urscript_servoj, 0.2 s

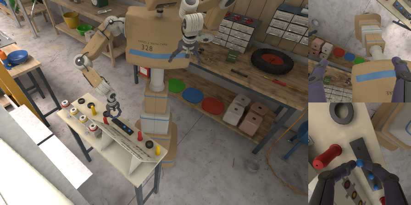R joints 52 38 -88 92 -67 -30 16, 309 -272 926, 0 0 -100, -51 86 0, 13, tips 0 -15 146, 0 15 147. L joints 152 7 -126 93 -72 75 -108, 291 155 1422, -27 0 -96, 0 -100 0, 126, tips 0 75 146, 0 -74 147. Torso joints 743. Base. Camera 1095 70 1962, -68 -5 -73, -10 99 2
servoj([0.9035, 0.6668, -1.5301, 1.5992, -1.1665, -0.5229, 0.2807]) # right
rq_move(229) # right
set_thumb([0.000, -0.015, 0.146]) # right
set_index([0.000, 0.015, 0.147]) # right
servoj([2.6573, 0.1204, -2.1944, 1.6271, -1.2529, 1.3126, -1.8815]) # left
rq_move(0) # left
set_thumb([0.000, 0.075, 0.146]) # left
set_index([0.000, -0.074, 0.147]) # left
set_torso([0.743])
set_base([0.000, 0.000, 0.0000])

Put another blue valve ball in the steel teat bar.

servoj([0.9194, 0.8489, -1.5008, 1.7618, -1.2042, -0.4878, 0.2751]) # right
rq_move(255) # right
set_thumb([0.000, -0.008, 0.144]) # right
set_index([0.000, 0.007, 0.143]) # right
